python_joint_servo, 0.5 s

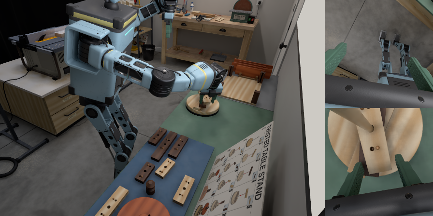R joints 87 19 -81 65 87 -79 -58, 561 -80 80, -5 26 -97, 98 21 0, 57. L joints 122 57 -76 129 -63 106 -103, 305 237 351, 1 0 -100, 0 -100 0, 110. Torso joints 497. Base. Camera 422 -1058 687, -9 82 -57, 99 13 3
right.servo_j([1.510, 0.324, -1.410, 1.126, 1.526, -1.377, -1.021])
right.gripper.move(0.057)
left.servo_j([2.124, 0.999, -1.333, 2.256, -1.094, 1.842, -1.797])
left.gripper.move(0.110)
torso.move(0.497)
base.move(0.000, 0.000, 0.000)

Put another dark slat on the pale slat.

right.servo_j([1.555, 0.408, -1.372, 1.230, 1.549, -1.445, -0.977])
left.servo_j([2.124, 0.999, -1.334, 2.257, -1.094, 1.842, -1.796])
